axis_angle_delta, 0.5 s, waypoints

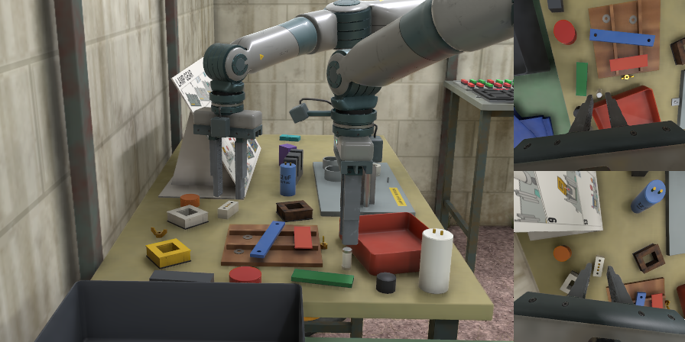R 747 52 50, 0 0 -100, -94 33 0, 37. L 532 299 66, 0 0 -100, 0 -100 0, 30. Base. Camera 645 1239 454, 4 -96 -29, -100 -4 0

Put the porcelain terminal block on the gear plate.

right position: 0.3 0.3 -3.2; rotation: -0.06 0.08 -1.00 1.0
left position: 0.0 0.0 0.0
base: 0.0 0.0 0.0
